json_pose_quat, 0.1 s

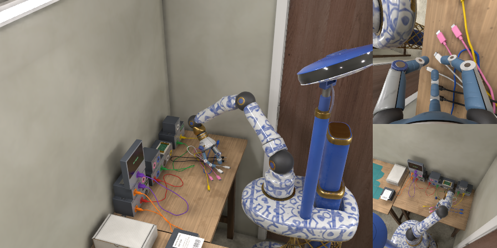R 380 -165 892, -55 38 -74, 62 -41 -67, 28, tips 0 -22 146, 19 11 147, -19 11 146. Base. Camera 140 1453 2189, 20 -82 -54, -98 -21 -4
{"arm": {"position": [0.380, -0.165, 0.892], "rotation": [0.320, -0.824, -0.438, 0.163], "gripper": 0.028, "thumb": [0.000, -0.022, 0.146], "index": [0.019, 0.011, 0.147], "middle": [-0.019, 0.011, 0.146]}, "base": [0.000, 0.000, 0.000]}

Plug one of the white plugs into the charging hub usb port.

{"arm": {"position": [0.368, -0.158, 0.872], "rotation": [0.316, -0.828, -0.435, 0.161], "gripper": 0.029, "index": [0.020, 0.011, 0.147]}}
